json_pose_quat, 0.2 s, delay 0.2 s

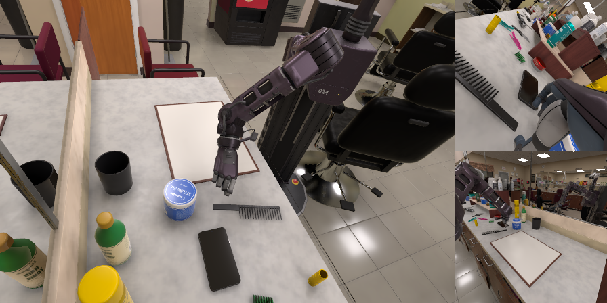R 540 -349 69, 18 -7 -98, 97 15 17, 32, tips 13 6 98, 13 64 92, 5 37 63, -8 33 56, -18 32 51. Camera 939 -402 622, -70 6 -71, -8 98 17
{"arm": {"position": [0.540, -0.349, 0.069], "rotation": [0.091, 0.650, 0.754, 0.032], "gripper": 0.032, "thumb": [0.013, 0.006, 0.098], "index": [0.013, 0.064, 0.092], "middle": [0.005, 0.037, 0.063], "ring": [-0.008, 0.033, 0.056], "little": [-0.018, 0.032, 0.051]}}

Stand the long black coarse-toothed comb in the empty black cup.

{"arm": {"position": [0.561, -0.354, 0.024], "rotation": [0.010, 0.655, 0.756, 0.002], "gripper": 0.024, "thumb": [0.013, 0.011, 0.092], "index": [0.014, 0.060, 0.091], "ring": [-0.008, 0.034, 0.055], "little": [-0.018, 0.033, 0.050]}}
